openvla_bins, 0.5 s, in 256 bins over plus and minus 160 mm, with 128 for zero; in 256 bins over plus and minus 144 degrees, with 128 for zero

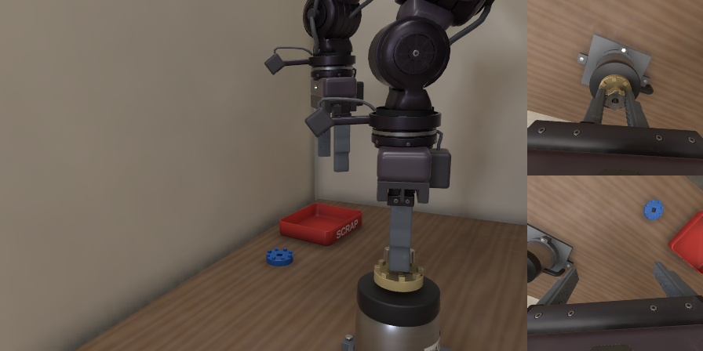R 107 -31 701, 4 97 23, -7 -22 97, 110. L 147 84 486, 4 97 23, 28 -23 93, 28. Base. Camera 358, -3 -97 -23

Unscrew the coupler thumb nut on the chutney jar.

128 128 128 128 128 128 255 128 128 128 128 127 128 95 128 128 128
